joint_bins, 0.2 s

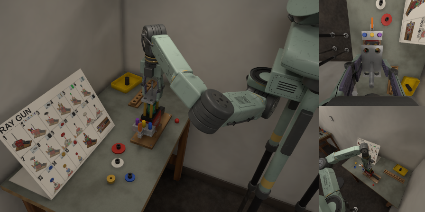R joints -76 108 70 112 66 101 44, 625 115 989, -1 0 -100, 100 8 -1, 51. Torso joints 615. Base. Camera 244 870 1571, 33 -72 -61, -89 -45 6

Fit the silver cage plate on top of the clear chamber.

128 125 132 131 132 125 127 96 128 128 128 128
